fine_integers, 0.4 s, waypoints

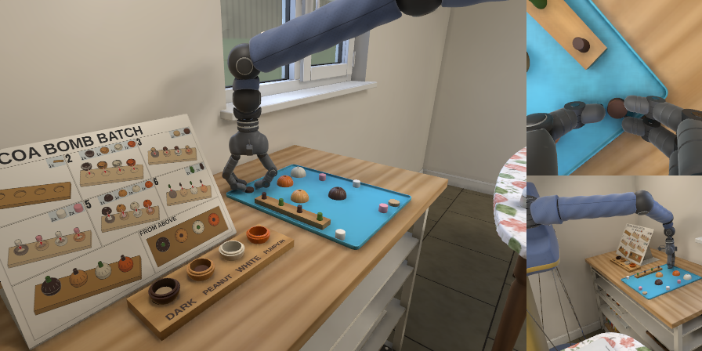R 928 -39 15, 0 -1 -100, 57 82 -1, 22, tips 0 -23 159, 15 22 161, -15 21 160. Base. Camera 173 450 415, 76 -54 -37, -58 -81 -1
92790,-3876,1544,9433,29949,-141,2215,0,-2313,15905,1517,2172,16052,-1517,2132,16033,0,0,0

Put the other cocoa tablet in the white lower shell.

91476,-5766,1493,9431,29967,-143,2238,0,-2305,15907,1517,2161,16060,-1517,2121,16041,14,10,1
